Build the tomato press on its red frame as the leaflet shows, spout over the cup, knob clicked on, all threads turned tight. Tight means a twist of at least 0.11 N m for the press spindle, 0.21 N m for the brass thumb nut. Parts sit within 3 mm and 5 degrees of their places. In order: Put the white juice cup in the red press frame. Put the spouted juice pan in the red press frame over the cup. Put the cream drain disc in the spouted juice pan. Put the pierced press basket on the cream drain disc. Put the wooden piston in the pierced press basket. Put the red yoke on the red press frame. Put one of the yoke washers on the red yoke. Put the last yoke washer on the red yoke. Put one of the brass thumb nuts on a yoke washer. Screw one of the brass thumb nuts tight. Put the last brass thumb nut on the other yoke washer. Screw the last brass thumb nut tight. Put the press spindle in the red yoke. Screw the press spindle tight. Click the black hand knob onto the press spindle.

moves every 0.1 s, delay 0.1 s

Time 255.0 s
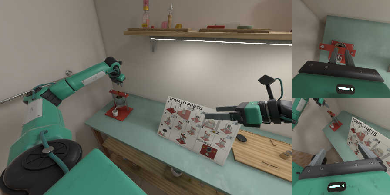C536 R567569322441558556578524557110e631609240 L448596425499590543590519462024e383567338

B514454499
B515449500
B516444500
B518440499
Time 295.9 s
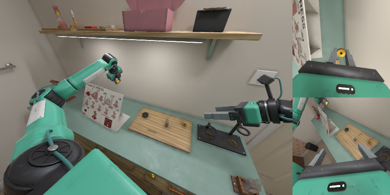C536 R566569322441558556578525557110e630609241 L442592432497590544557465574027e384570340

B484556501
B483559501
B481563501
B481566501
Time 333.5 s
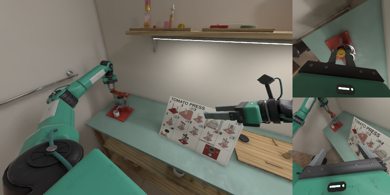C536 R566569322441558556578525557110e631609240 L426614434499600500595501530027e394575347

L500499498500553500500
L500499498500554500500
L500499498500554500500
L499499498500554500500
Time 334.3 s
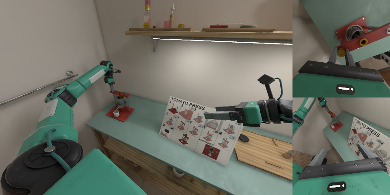C536 R566569322441558556578525557110e630609241 L426614434500600500533500406027e393573347

L499499499500530500500
L499499499500529500500
L499499499500529500500
L499499499500529500500
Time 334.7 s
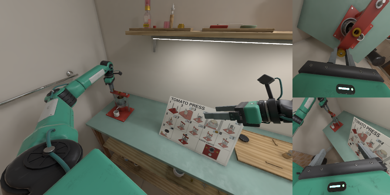C536 R566569322441558556578524557110e630609241 L426614434500600500490500401027e393573347

L500499499500529500500
L501499498500528500500
L501499498500528500500
L501499498500528500500
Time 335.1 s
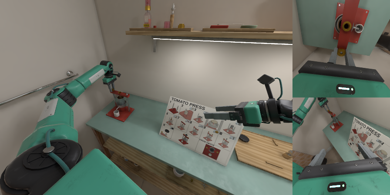C536 R566569322441558556578525557110e631609240 L426614434500600500451500413025e393573347

L500498498500491500500
hold
hold
hold
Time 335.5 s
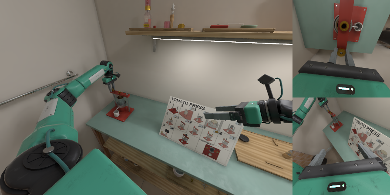C536 R566569322441558556578525557110e631609240 L426614434500600500453500412025e393573347

hold
L500498499500502500500
L500498499500504500500
hold
L500498498500503500500
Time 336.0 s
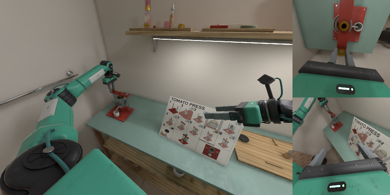C536 R566569322441558556578524557110e631609241 L426614434500600500451500413025e393573347

hold
hold
L500498498501501500510
L500498498501501500509
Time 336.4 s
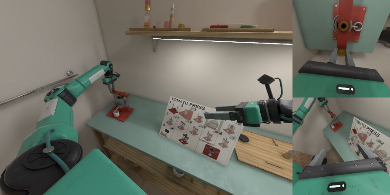C536 R566569322441558556578525557110e631609240 L426614434500600500450500413035e393573346

L500498499500501500500
L501499499
hold
hold
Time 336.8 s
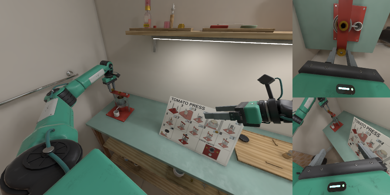C536 R566569322441558556578525557110e631609240 L426614434500600500449500414034e393573347

hold
L500488498
L500477498
L500471497501500500500
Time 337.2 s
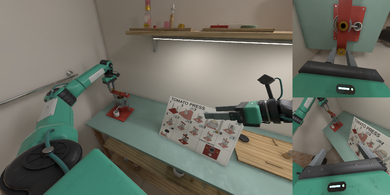C536 R566569322441558556578525557110e631609240 L426610434500600500449500414034e394572347

L501471496503499500500
L502471495507495501500
L504472495512491501500
L506475495514489501500
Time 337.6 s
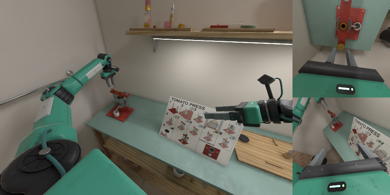C536 R566569322441558556578525557110e631609240 L427598432499599510455508411034e390569345

L508478495515489500500
L511481495515490499500
L513483493515490498500
L516485491514490497500
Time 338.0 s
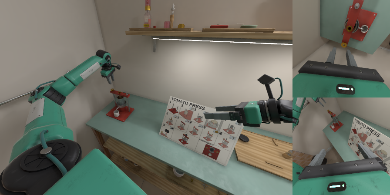C536 R566569322441558556578525557110e631609240 L431590431496595531469528409034e383567339

L519487490513490496500
L518492491509492495500
L515495493505493496500
L509497495502496497500
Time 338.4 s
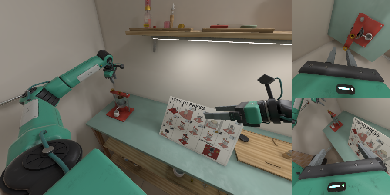C536 R566569322441558556578525557110e631609241 L438587428497590543483542411034e381566337

L506498497501498498500
hold
hold
L500499498
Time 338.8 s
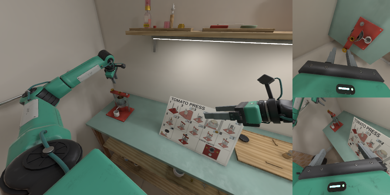C536 R566569322441558556578524557110e631609241 L439587427498590544485543411034e381566337

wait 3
B500499500
B501495500
B503490500
B505485500
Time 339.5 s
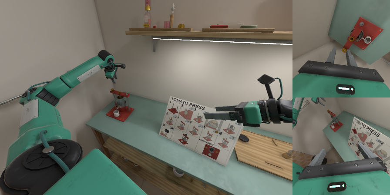C536 R566569322441558556578524557110e632609240 L439587427498590544485543411034e382566337

B506479500
B507474500
B508469500
B510464500
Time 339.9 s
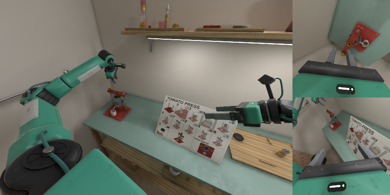C536 R567569322441558556578525557110e633609240 L440587427498590544485543411034e383566336

B511459500
B513455500
B514450500
B515446500
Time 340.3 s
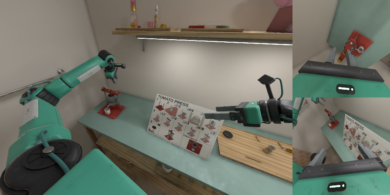C536 R567569322441558556578524557110e634609239 L440587427498590544485543411034e384566336

B515443500
B516440500
B517437500
B519434500
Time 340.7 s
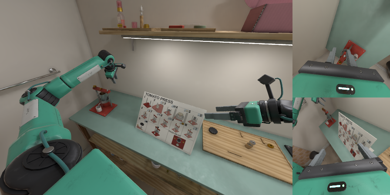C536 R566569322441558556578524557110e634609239 L439587427498590544485543411034e384566336

B519432500
B519429500
B520428500
B520427500
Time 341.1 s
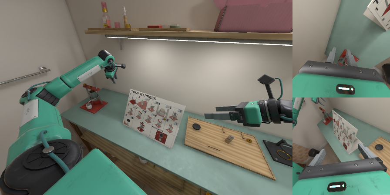C536 R566569322441558556578525557110e635609239 L439587427498590544485543411034e385566336

B520427500
B520426500
B521426500
B520426500
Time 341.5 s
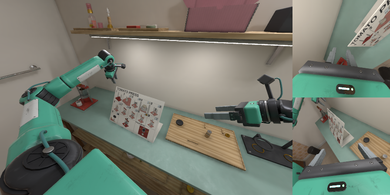C536 R566569322441558556578524557110e635609239 L439587427498590544485543411034e385566336

B520427500
B520429500
B519431500
L500499499 B518433500
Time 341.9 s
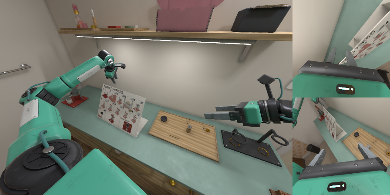C536 R566569322441558556578525557110e634609240 L439587427498590544485543411034e384566336

B518435500
B518438500
B516441500
B515444500
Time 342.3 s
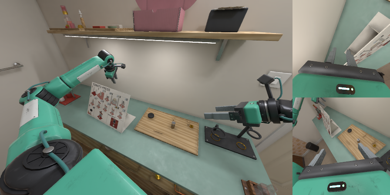C536 R566569322441558556578525557110e633609240 L439587427497590544485543411034e383566336

B514448500
B513452500
B512457500
B511461500
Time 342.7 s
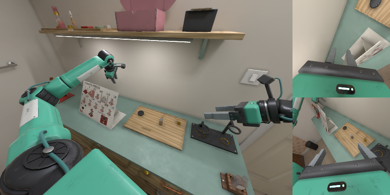C536 R566569322441558556578525557110e632609240 L439587427497590544485543411034e382566336

B509466500
B508471500
B507476500
B505481500
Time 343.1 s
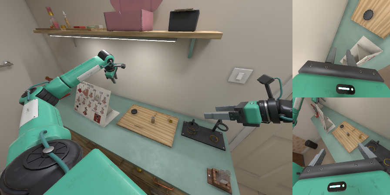C536 R566569322441558556578525557110e631609241 L439587427497590544485543411034e381566337

B503487500
B502492500
hold
hold
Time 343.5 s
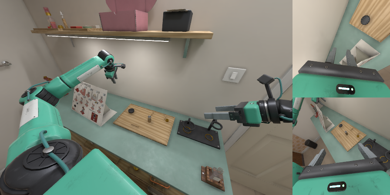C536 R566569322441558556578525557110e630609241 L439587427497590544485543411034e380566337

hold
hold
hold
L506498496500498499500
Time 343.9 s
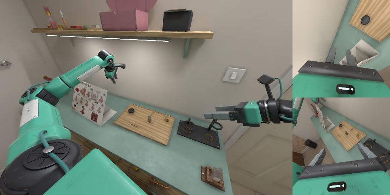C536 R566569322441558556578524557110e631609241 L439587427498590544485543411034e381566337

L511499494500495497500
L520501490500491494500
L528504486500488492500
L534507484499486490500
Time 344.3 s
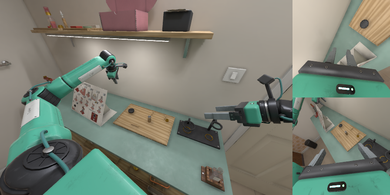C536 R566569322441558556578524557110e631609241 L445587425499590544497544410034e383567339

L536510484499485490500
L537512485499484490500
L537513485499484489500
L536515486499484489500
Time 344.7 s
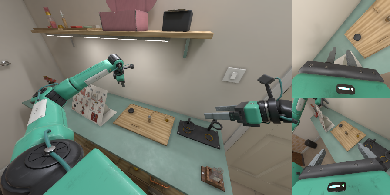C536 R566569322441558556578525557110e631609241 L460592419502590543523541412034e388571343

L535516486498484490500
L536517486498484490500
L536517486498484490503
L535518486498484490500
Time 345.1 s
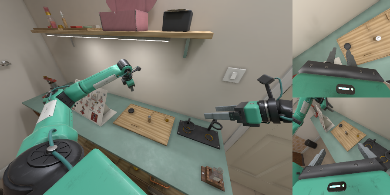C536 R566569322441558556578524557110e630609241 L475600413506591541549533419034e395577347

L534518487498485490500
L534520487498485490500
L534520488498484490500
L533521488497484490500
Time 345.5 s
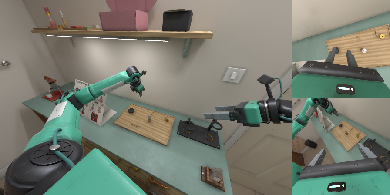C536 R566569322441558556578524557110e630609241 L490608408510591540570522432037e403583351

L532521488497484490503
L531521489497484491500
L531521488495484491500
L530521489493484493500e527516506
